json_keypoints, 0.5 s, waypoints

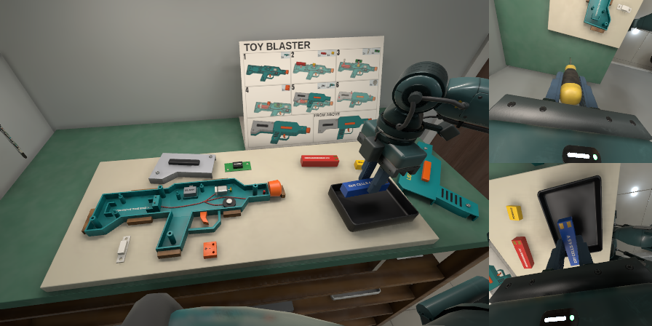R 337 -383 94, 0 -1 -100, -99 13 0, 23. L 586 277 300, 1 0 -100, -98 21 -1, 29. Base. Head -19 43. Camera 108 -27 460, 69 -24 -68, -33 -95 0
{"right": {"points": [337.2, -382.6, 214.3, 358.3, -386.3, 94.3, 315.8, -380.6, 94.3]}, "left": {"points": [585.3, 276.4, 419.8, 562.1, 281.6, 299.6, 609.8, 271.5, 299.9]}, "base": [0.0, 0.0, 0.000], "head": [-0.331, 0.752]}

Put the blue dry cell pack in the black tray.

{"right": {"points": [338.3, -388.4, 208.7, 347.5, -389.6, 88.7, 327.7, -386.7, 88.8]}, "left": {"points": [585.1, 276.5, 420.1, 575.8, 278.8, 300.0, 595.8, 274.6, 300.1]}, "base": [-0.2, 0.1, 0.000]}
